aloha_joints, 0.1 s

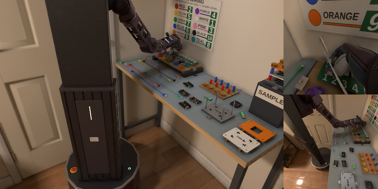R joints 16 26 38 61 36 -42 17, 509 -531 874, 57 28 -77, 49 -87 5, 3, tips 15 27 91, 15 48 92, 6 37 53, -9 36 47, -18 35 43. Torso joints 767. Base. Camera -1053 -221 1446, 85 -4 -53, -4 -100 1
[0.287, 0.457, 0.661, 1.069, 0.635, -0.727, 0.301, 0.04, 0.015, 0.027, 0.091, 0.015, 0.048, 0.092, 0.006, 0.037, 0.053, -0.009, 0.036, 0.047, -0.018, 0.035, 0.043, 0.767, 0.000, 0.000, 0.000]

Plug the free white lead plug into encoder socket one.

[0.296, 0.480, 0.642, 1.023, 0.692, -0.721, 0.240, 0.00, 0.018, 0.047, 0.079, 0.019, 0.031, 0.080, 0.006, 0.037, 0.053, -0.009, 0.035, 0.048, -0.018, 0.035, 0.043, 0.767, 0.000, 0.000, 0.000]
